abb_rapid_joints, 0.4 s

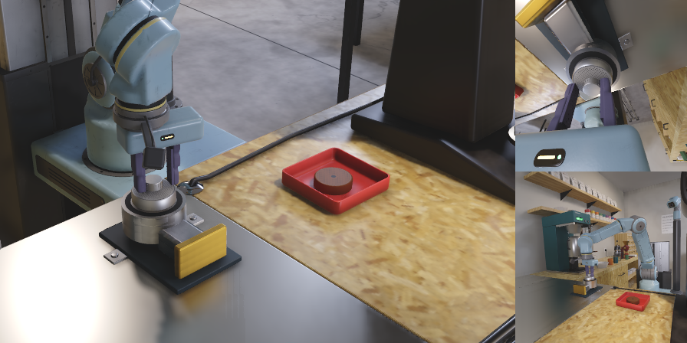R joints 0 28 -48 94 -1 81 121, 474 -272 1016, 0 0 -100, -29 -96 0, 34. Torso joints 440. Camera 1244 -851 1597, -60 62 -51, 70 71 3
MoveAbsJ [0.1,28.4,-48.1,93.6,-0.8,80.7,120.6], vmax, fine, tool0;
g_MoveTo 34.3;
Set_torso [440.3];

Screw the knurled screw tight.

MoveAbsJ [8.5,26.7,-35.1,91.4,-6.4,79.3,82.3], vmax, fine, tool0;
